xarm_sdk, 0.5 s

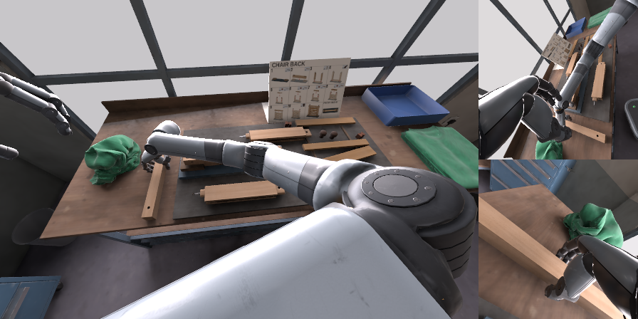R 605 143 25, 1 -1 -100, 31 95 -1, 54, tips 17 11 124, 27 82 125, 6 81 125, -16 82 121. L 410 200 442, -1 0 -100, -45 89 1, 56, tips 16 -10 124, 27 -82 125, 6 -83 125, -16 -82 121. Base. Head -24 55. Camera 116 -29 630, 52 -23 -82, -41 -91 0
right.set_servo_cartesian([605.2, 143.4, 25.5, -179.6, 0.8, 162.0])
right.set_gripper_position(474)
right.move_thumb(16.9, 11.4, 123.9)
right.move_index(26.7, 81.5, 125.1)
right.move_middle(5.6, 81.4, 125.0)
right.move_ring(-15.7, 81.8, 120.9)
left.set_servo_cartesian([410.2, 200.0, 441.8, 179.6, -0.3, -153.4])
left.set_gripper_position(492)
left.move_thumb(16.4, -10.5, 123.7)
left.move_index(26.7, -81.9, 124.9)
left.move_middle(5.6, -83.1, 125.0)
left.move_ring(-15.8, -82.3, 121.1)
base.move(0.0, 0.0, 0.0)
head.move(-23.9, 55.0)

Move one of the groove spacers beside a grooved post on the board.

right.set_servo_cartesian([605.4, 144.0, 60.5, -179.6, 0.8, 162.0])
right.set_gripper_position(477)
right.move_thumb(16.9, 10.6, 123.9)
right.move_index(26.8, 81.2, 125.0)
right.move_middle(5.6, 80.7, 124.9)
right.move_ring(-15.9, 81.9, 120.9)
left.set_servo_cartesian([410.2, 199.8, 441.8, 179.6, -0.3, -153.4])
left.set_gripper_position(498)
left.move_thumb(16.5, -10.5, 123.8)
left.move_index(26.8, -82.0, 124.9)
left.move_middle(5.6, -83.2, 125.0)
left.move_ring(-15.8, -82.0, 121.1)
